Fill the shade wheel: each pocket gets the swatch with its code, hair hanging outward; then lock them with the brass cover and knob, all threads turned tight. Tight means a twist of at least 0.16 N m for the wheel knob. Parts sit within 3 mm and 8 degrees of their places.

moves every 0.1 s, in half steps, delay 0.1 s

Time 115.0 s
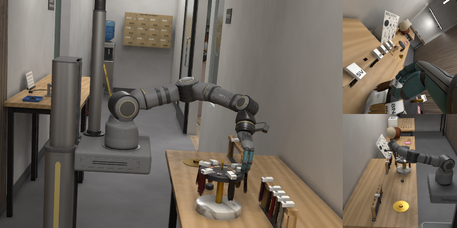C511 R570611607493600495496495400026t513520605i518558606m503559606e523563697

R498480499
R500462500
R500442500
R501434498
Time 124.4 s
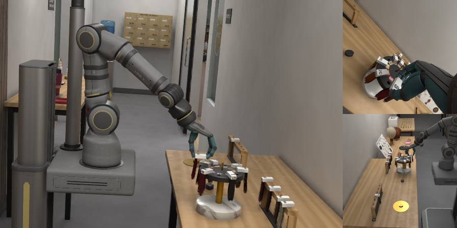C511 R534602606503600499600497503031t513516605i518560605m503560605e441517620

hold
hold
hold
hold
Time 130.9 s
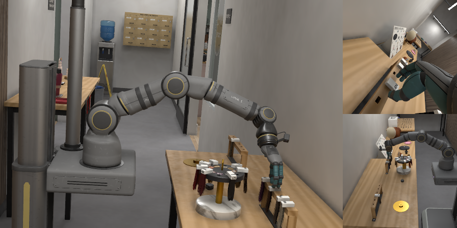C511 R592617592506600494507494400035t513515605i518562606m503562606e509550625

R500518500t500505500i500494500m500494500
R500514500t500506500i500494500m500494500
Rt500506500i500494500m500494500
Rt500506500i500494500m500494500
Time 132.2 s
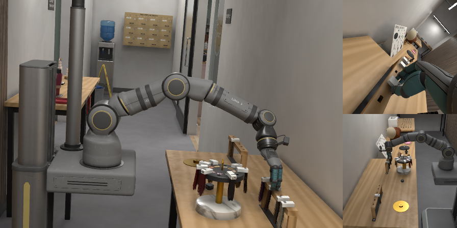C511 R592619592506600494507494400013t513526604i518552605m503551605e510551625

R492450487500470500500
R489452482502444501500
R484454478500422503500
R480462483500406503500
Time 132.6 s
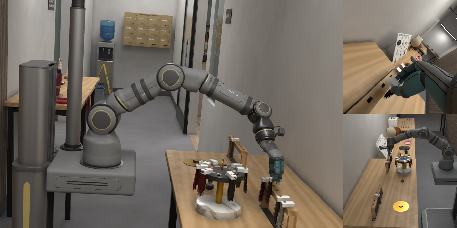C511 R591612591506600495522494403013t513525605i518551605m504551606e505543623

R477466488500400503500
R474474495502398501500
R471478498500396500500
R469482502500396500500
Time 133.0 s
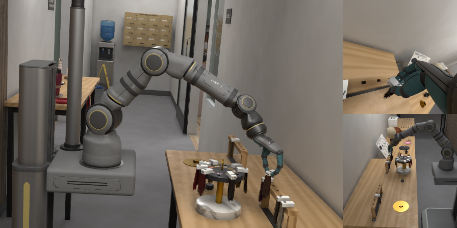C511 R587606589506600500576496435013t513525605i518551605m504551606e493531616

R468482503499396502500e436498388
R467484508500398500500e441520371
R466484509500396500500
R463486512501396498500
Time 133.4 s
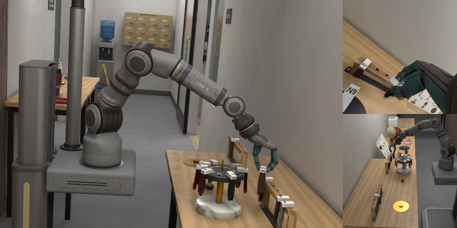C511 R581604590503600502599497490013t513525605i518551605m504551606e482529600

R460486513501396498500
R458492516503396500500
R454498518503398500500
R454506518503406500500
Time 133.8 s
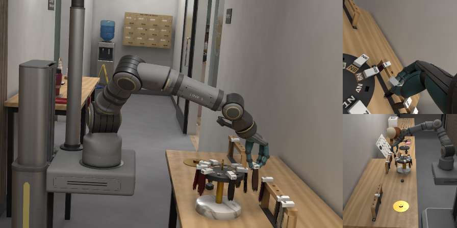C511 R574602593502600502587497548013t513525605i518551605m504551606e476539581

R457514518503420500500
R465522514502444501500
R476526512502468501500
R487520508
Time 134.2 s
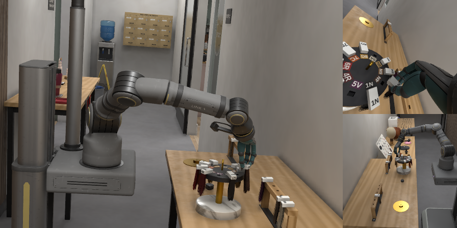C511 R568605596502600504559496581013t513525605i518551605m504551606e476549574

R495510504500494503500
R497504500
R500502500
R500500500500500500500
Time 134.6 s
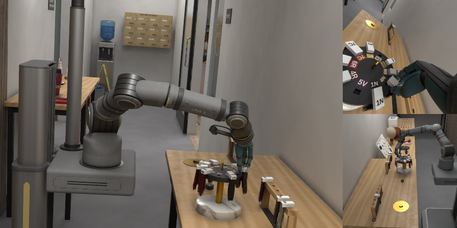C511 R566607597501600504556496583013t513525605i518551605m504551606e477550573

hold
Rt501515495i500491497
hold
hold
R500502503500496500500
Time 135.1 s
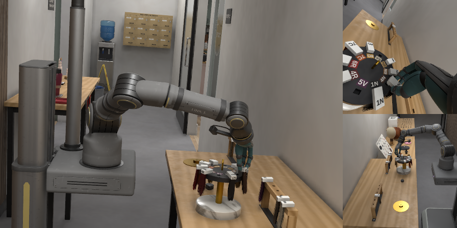C511 R566607597501600504556496583013t513525605i519551605m504551606e477550573

R502506504500494503500
R502508504
R502510501
R502510501500498500500
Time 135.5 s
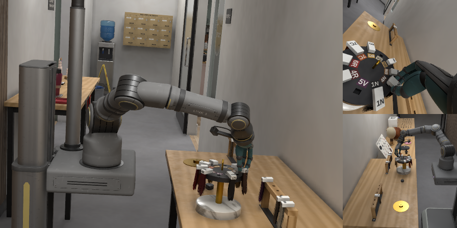C511 R566608597499600504553497584013t513525605i519551605m504551606e478551573

R500512500
R502512501
R500510500
hold
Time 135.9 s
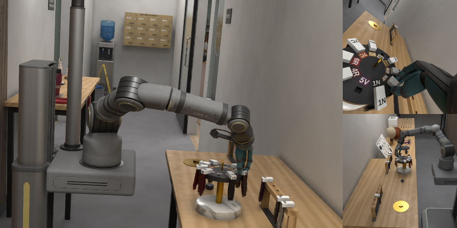C511 R567610597500600504553497585013t513525605i519551605m504551606e478552573

hold
hold
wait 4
R502502501t501508498i499495499m500497499
Rt499500500i500499500m500499500
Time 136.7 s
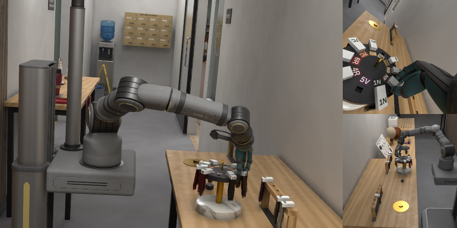C511 R566610597500600504553497585013t513525605i519551605m504551606e478552573

Rt500499500i500501500m500501500
R500500500t500499500i500502500m500502500
Rt500499500i500503500m500503500
Rt500498500i500503500m500503500
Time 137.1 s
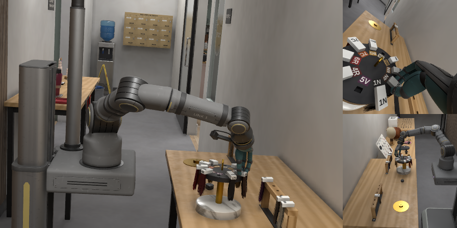C511 R567611597500600504553497585017t513523605i519553606m504553606e479552573

Rt500495500i500505500m500506500
Rt500497500
Ri499503500
Rm500501499
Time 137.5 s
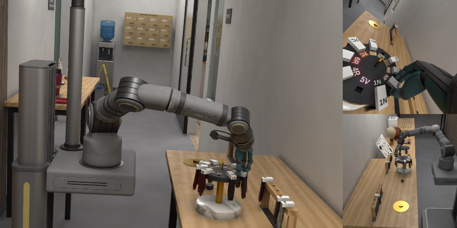C511 R566611597500600504553497585026t512520605i518558606m504558606e478552572

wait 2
R500496500
R500488500
R500478500
R500470500
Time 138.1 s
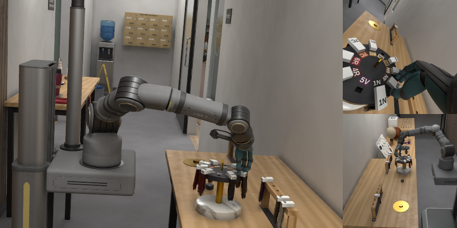C511 R566610597500600504553497585026t512519605i518559606m504558605e478552573

R502472501e497496500
R502480501
hold
R500498500
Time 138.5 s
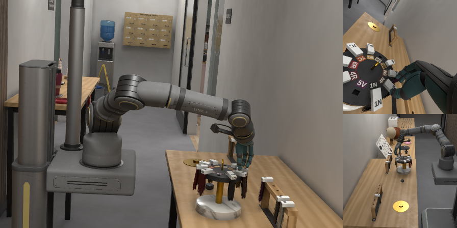C511 R566606597500600504553497585026t512519605i518559606m504558605e478551573

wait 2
R510488510501514498500t500496499i500505499m500505500
R524480521501528498500t500490499i500510499m500510500
R552480537501554496500t500489500i500511500m500511500
R576492549501576496500
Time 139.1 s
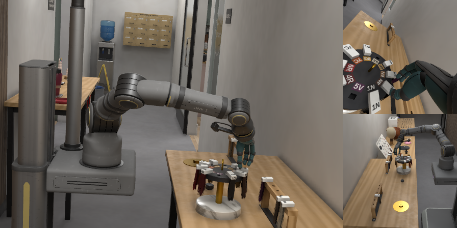C511 R568604598500600505558496581034t512516604i518563605m503563605e478549574

R594512558501592496500
R599530559500598493500
R585548553499594492500
R567558545500582490500
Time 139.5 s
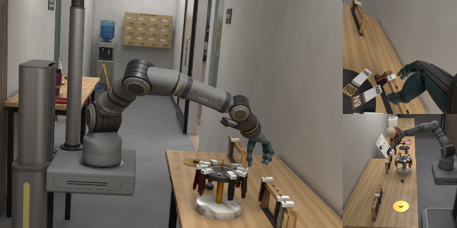C511 R582606607503600504589495545049t512508605i518570606m503570605e483540585

R540556530499556492500
R522548517499532494500
R508532506
hold
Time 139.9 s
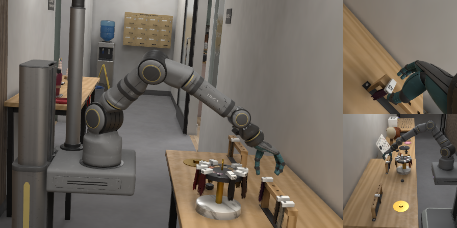C511 R591615613508600501599492509050t512508605i518570606m503570605e492535602

R500506500
R500502500498500499500
hold
hold
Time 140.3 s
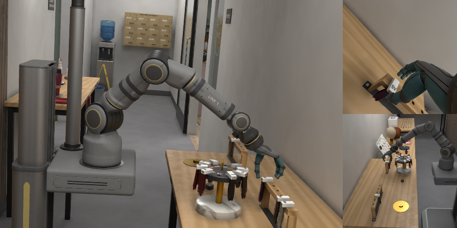C511 R591618613508600501599492507050t512508605i518570606m503570605e493535604

hold
R500506500t500503500i500498500m500497500
R500514500t500505500i500496500m500495500
R500516500i500496500
